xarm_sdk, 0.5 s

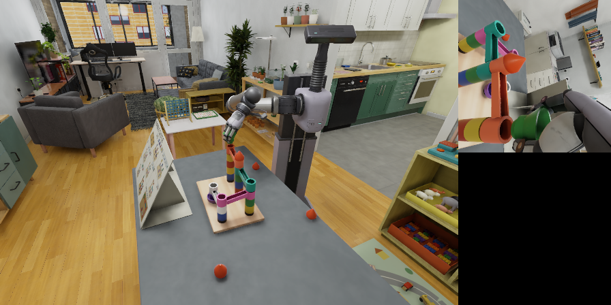R 370 -495 236, -12 -34 -93, 84 -54 9, 28, tips 14 18 104, 20 58 105, 5 59 105, -9 37 47. Base. Camera 1197 -569 636, -87 7 -49, 9 100 0
arm.set_servo_cartesian([370.5, -495.0, 235.9, 174.4, 20.2, 55.1])
arm.set_gripper_position(300)
arm.move_thumb(13.5, 17.7, 104.1)
arm.move_index(19.5, 58.4, 105.3)
arm.move_middle(5.3, 58.9, 105.1)
arm.move_ring(-8.6, 36.6, 46.6)
base.move(0.0, 0.0, 0.0)

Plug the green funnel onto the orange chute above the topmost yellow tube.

arm.set_servo_cartesian([370.5, -493.6, 208.4, 175.1, 22.2, 55.4])
arm.set_gripper_position(140)
arm.move_thumb(14.9, 34.6, 100.1)
arm.move_index(18.4, 49.0, 103.2)
arm.move_middle(5.0, 49.9, 102.0)
arm.move_ring(-8.5, 36.6, 46.6)
base.move(-0.2, -0.1, 0.0)
